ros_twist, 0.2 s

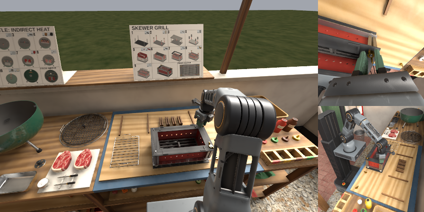R 504 -135 173, 0 0 -100, 46 -89 0, 20. Base. Camera 25 159 718, 77 -7 -63, -9 -100 0

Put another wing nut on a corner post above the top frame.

twist: {linear: {x: -0.006, y: -0.012, z: 0.022}, angular: {x: 0.00, y: 0.00, z: 0.01}}
gripper: {position: 0.020}
cmd_vel: {linear: {x: 0.000, y: 0.000}, angular: {z: 0.00}}
